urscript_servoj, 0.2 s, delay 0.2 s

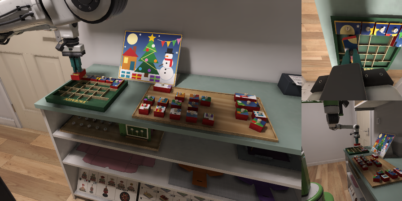R joints -95 78 96 89 -78 -84 -8, 664 359 107, -1 -1 -100, 21 -98 0, 12. Torso joints 454. Base. Camera -86 -238 467, 82 23 -52, 27 -96 0
servoj([-1.6525, 1.3598, 1.6774, 1.5570, -1.3649, -1.4698, -0.1420])
rq_move(224)
set_torso([0.454])
set_base([0.000, 0.000, 0.0000])

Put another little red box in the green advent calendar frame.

servoj([-1.6574, 1.3678, 1.6902, 1.4504, -1.3812, -1.4350, 0.1579])
rq_move(255)
set_base([0.000, 0.000, -0.0004])
